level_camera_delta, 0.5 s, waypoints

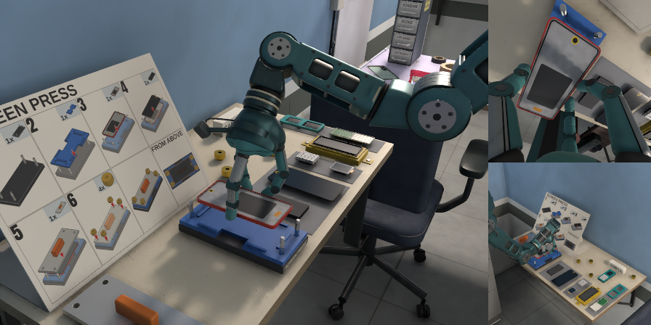R 31 470 729, 0 100 0, 51 0 86, 61, tips 0 -75 154, 18 10 153, -18 10 152. Base. Camera 1392, 1 49 87, 100 -3 0

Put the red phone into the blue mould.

R499512499499500502485t500517503i493496497m507496497 B500500500
